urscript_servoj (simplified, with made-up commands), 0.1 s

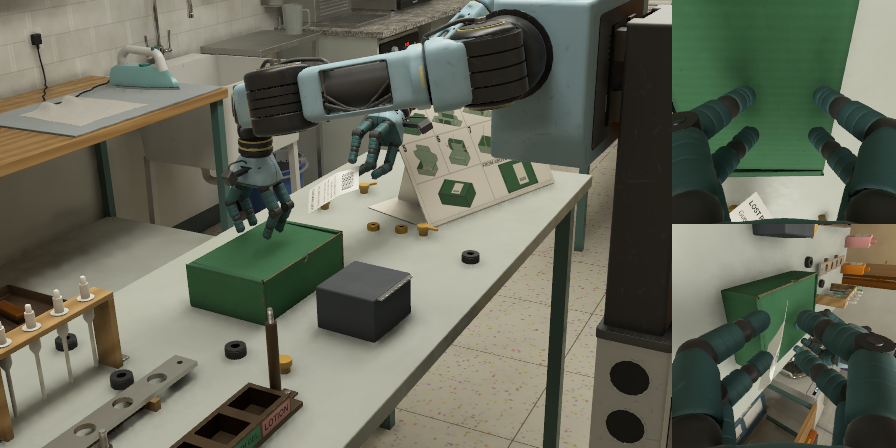R joints 108 50 -140 106 1 33 68, 438 -81 182, 0 85 -53, 0 53 85, 18, tips 19 -17 131, 19 17 131, -19 17 131, -19 -17 131. L joints 81 24 -97 74 -97 76 51, 547 112 112, 3 0 -100, 100 0 3, 41, tips 19 29 131, 19 -29 131, -19 -29 131, -19 29 131. Torso joints 821. Base. Camera -335 1255 662, 50 -79 -36, -85 -52 -4
right: servoj([1.8763, 0.8707, -2.4464, 1.8427, 0.0099, 0.5795, 1.1820])
right: rq_move(213)
right: set_thumb([0.019, -0.017, 0.131])
right: set_index([0.019, 0.017, 0.131])
right: set_middle([-0.019, 0.017, 0.131])
right: set_ring([-0.019, -0.017, 0.131])
left: servoj([1.4057, 0.4259, -1.6912, 1.2892, -1.6891, 1.3280, 0.8894])
left: rq_move(161)
left: set_thumb([0.019, 0.029, 0.131])
left: set_index([0.019, -0.029, 0.131])
left: set_middle([-0.019, -0.029, 0.131])
left: set_ring([-0.019, 0.029, 0.131])
set_torso([0.821])
set_base([0.000, 0.000, 0.0000])

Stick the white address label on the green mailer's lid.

right: servoj([1.8758, 0.8698, -2.4461, 1.8418, 0.0104, 0.5797, 1.1820])
right: set_thumb([0.019, -0.018, 0.131])
right: set_middle([-0.019, 0.018, 0.132])
left: rq_move(162)
left: set_index([0.019, -0.028, 0.131])
set_base([0.000, 0.000, 0.0001])
